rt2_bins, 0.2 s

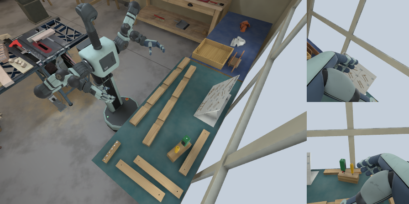R 475 -241 491, 31 72 -62, 94 -33 8, 80, tips 13 -7 104, 18 86 105, 3 86 106, -10 87 102. L 508 166 552, 85 -43 -30, -46 -89 -1, 81, tips 13 10 103, 18 -89 104, 3 -89 105, -11 -90 102. Base. Camera 1019 -472 1206, -36 40 -84, 77 64 -2

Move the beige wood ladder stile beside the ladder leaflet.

0 128 128 128 128 128 128 0 128 128 128 128 128 128 128 128 128 128 128 128 128 128 128 128 128 128 0 128 128 128 128 128 128 128 128 128 128 128 128 153 169 130
